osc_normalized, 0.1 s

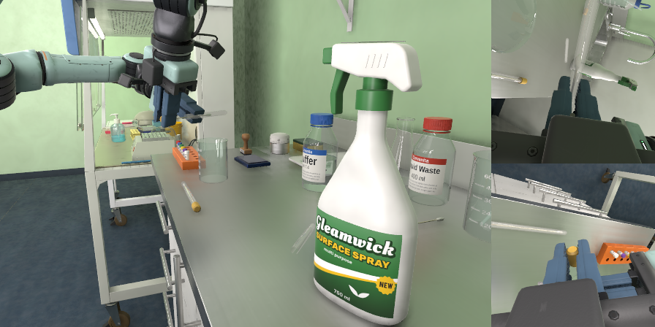R 439 -122 164, 23 36 -90, 22 88 41, 13. L 520 -134 161, -22 -88 -42, -10 -41 91, 9. Camera -85 -548 240, 87 43 -25, 44 -90 -1

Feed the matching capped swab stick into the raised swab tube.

[0.039, -0.011, -0.002, 0.000, 0.000, 0.000, 1.00, 0.000, 0.000, 0.000, 0.000, 0.000, 0.000, 1.00]
